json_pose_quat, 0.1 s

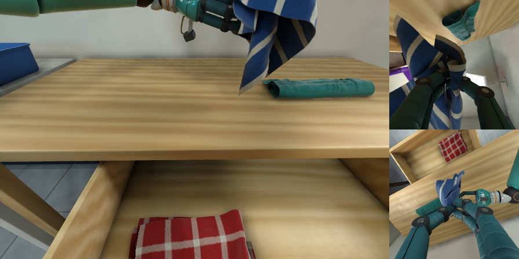R 513 -96 1162, -1 0 -100, 37 93 -1, 0, tips 0 -7 145, 12 4 146, -12 4 146. L 585 -108 958, -20 -95 -22, 91 -27 32, 0, tips 0 8 148, 12 -7 148, -12 -7 149. Base. Head 0 38. Camera 188 0 972, 79 0 -61, 0 -100 0
{"right": {"position": [0.513, -0.096, 1.162], "rotation": [0.006, -0.190, -0.982, 0.002], "gripper": 0.000, "thumb": [0.000, -0.007, 0.145], "index": [0.012, 0.004, 0.146], "middle": [-0.012, 0.004, 0.146]}, "left": {"position": [0.585, -0.108, 0.958], "rotation": [0.468, 0.682, 0.383, -0.412], "gripper": 0.000, "thumb": [0.000, 0.008, 0.148], "index": [0.012, -0.007, 0.148], "middle": [-0.012, -0.007, 0.149]}, "base": [0.000, 0.000, 0.000], "head": [0.001, 0.661]}

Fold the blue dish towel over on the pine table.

{"right": {"position": [0.514, -0.096, 1.162], "thumb": [0.000, 0.011, 0.135], "index": [0.012, -0.010, 0.139], "middle": [-0.012, -0.008, 0.140]}, "left": {"position": [0.586, -0.108, 0.958], "thumb": [0.000, -0.010, 0.140], "index": [0.012, 0.004, 0.143], "middle": [-0.012, 0.006, 0.143]}}
